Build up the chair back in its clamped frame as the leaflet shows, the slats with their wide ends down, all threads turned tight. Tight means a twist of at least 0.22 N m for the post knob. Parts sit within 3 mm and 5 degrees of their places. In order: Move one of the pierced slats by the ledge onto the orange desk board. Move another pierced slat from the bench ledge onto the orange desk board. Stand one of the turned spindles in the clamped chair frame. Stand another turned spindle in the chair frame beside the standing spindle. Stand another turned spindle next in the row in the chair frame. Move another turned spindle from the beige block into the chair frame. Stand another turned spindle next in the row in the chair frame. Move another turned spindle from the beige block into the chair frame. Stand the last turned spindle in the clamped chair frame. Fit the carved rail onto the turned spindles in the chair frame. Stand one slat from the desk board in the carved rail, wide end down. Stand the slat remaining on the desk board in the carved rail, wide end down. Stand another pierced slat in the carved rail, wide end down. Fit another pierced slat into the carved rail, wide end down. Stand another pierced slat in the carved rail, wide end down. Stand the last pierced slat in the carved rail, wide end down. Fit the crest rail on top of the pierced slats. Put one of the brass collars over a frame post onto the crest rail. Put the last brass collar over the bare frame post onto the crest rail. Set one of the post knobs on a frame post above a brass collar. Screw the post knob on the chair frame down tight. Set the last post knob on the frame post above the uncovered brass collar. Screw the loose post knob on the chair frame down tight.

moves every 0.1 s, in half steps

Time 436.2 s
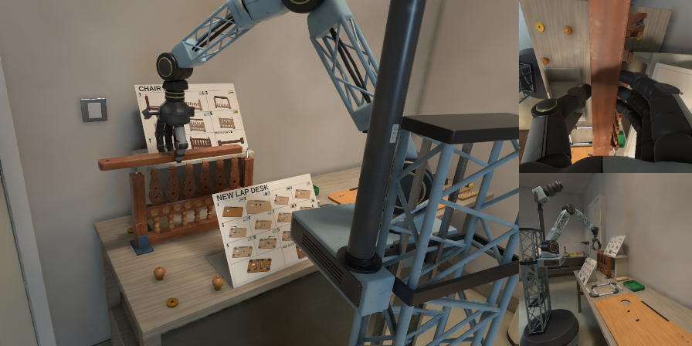C520 R431592530495600507443492582040t500466675i530529678m500529678r470529678e523471472

R532496576
R533496580500502500500
R530496575
R527498565
R523500553501500498500
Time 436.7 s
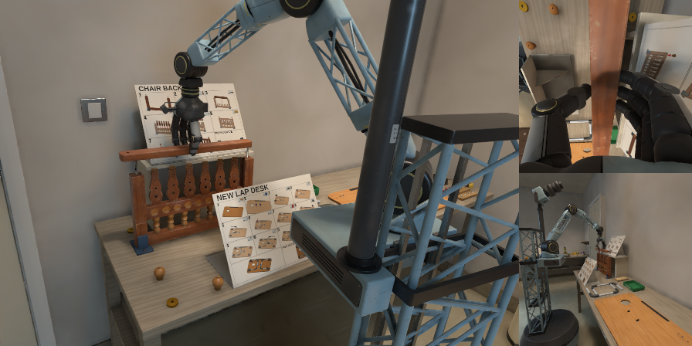C520 R439592550495600506444492582040t500466675i530529678m500529678r470529678e524472480

R520502544
R512506530
R506508517
R504506506
hold
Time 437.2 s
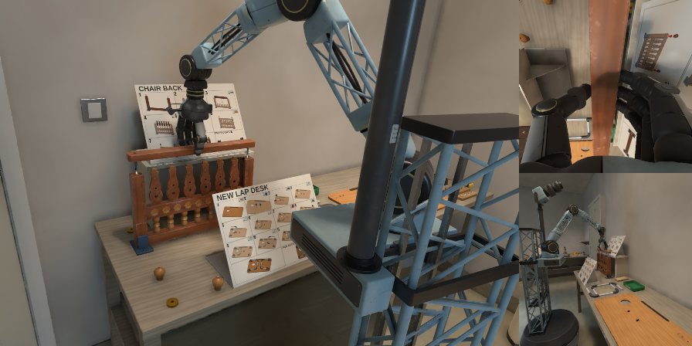C520 R441594555496600506444493582040t500466675i530529678m500529678r470529678e524474484

hold
hold
R500498500
R500502500
R500506500
R500508500
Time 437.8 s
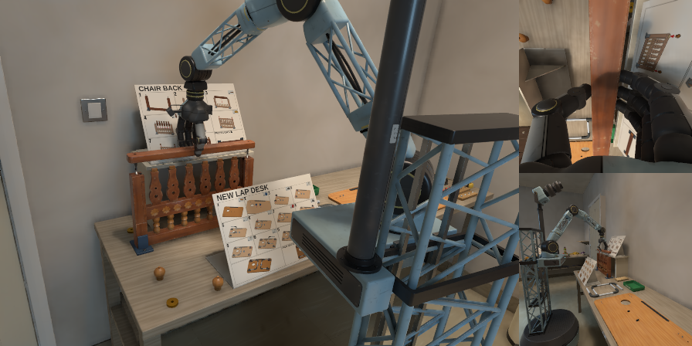C520 R441596555496600506444493582040t500466675i530529678m500529678r470529678e523474484

R500506500
R502506501
R503508499
R501508498
R500506500
